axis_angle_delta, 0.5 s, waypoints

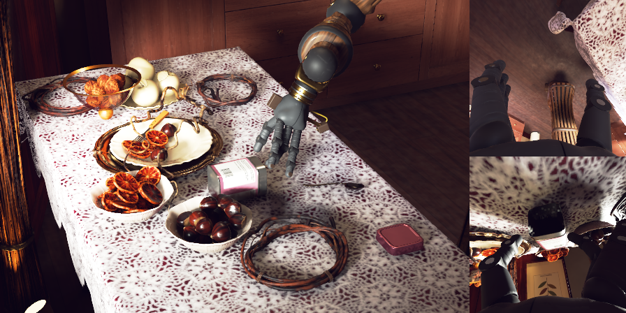R 494 -523 90, 39 -39 -83, 79 61 9, 76, tips 0 -53 145, 23 103 129, 0 40 143, -23 102 129. L 699 236 195, 0 0 -100, 0 -100 0, 126, tips 0 76 145, 23 -74 147, 0 -74 147, -23 -74 147. Camera 1909 55 931, -79 -37 -48, -41 91 -2

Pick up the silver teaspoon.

right position: -4.0 7.5 -4.4; rotation: 0.79 0.41 -0.46 35.4; gripper: 3.8; thumb: 0.0 1.8 -1.4; index: 0.0 0.0 0.0; middle: 0.0 -2.3 -1.2; ring: 0.0 0.0 0.0
left position: 0.0 0.0 0.0; rotation: 0.15 -0.39 -0.91 0.1
